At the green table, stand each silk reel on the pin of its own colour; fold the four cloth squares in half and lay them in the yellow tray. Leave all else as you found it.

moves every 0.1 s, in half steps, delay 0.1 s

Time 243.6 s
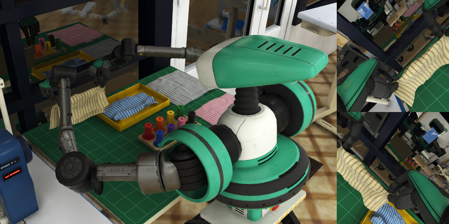C535 R443691570490599510415486552000t515541623i523554625m506553624r490543556l478542551e554655559 L409691534490599509557513419000t517460623i524446625m506446624r490457556l478458551e449680435

R528502528 L530502528
R533504534 L533504534
R538504537 L536504537
R540504541 L540504539e504496528
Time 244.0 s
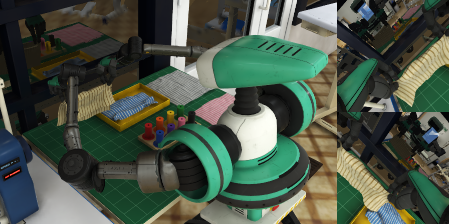C535 R449691576490599510415486552000t515541623i523554625m506554624r490543556l478542551e560656563 L415692540489599510557514419000t517460623i524446625m506446624r490457556l478458551e450681439

R540504541 L540504541
R540504541 L540504541
R540504541502500502500 L540504541502500502500
R540504541 L540504541
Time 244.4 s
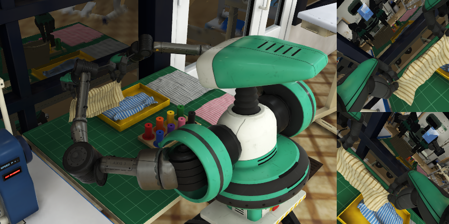C535 R459693586489599510416486552000t515541623i523554625m506554624r490543556l478542551e571657569 L424693550489599510557514419000t517460623i524446625m506446624r490457556l478458551e452681448

R540504541 L542504540
R540504541 L540504539
R540504539 L540504539
R540504541 L540504541
